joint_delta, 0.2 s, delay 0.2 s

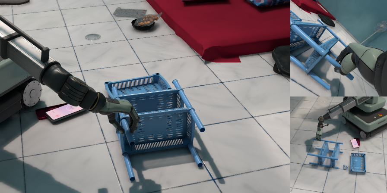R joints 99 74 163 148 54 -51 -87, 62 -781 163, 12 -24 -96, 74 -62 25, 13, tips 15 31 124, 21 60 125, 4 58 125, -12 55 122. Torso joints 23. Camera -938 -1420 989, 75 42 -51, 49 -87 -1

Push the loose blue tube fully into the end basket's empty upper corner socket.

R498499499499500501500487t499522492i500487495m500493497r501496498
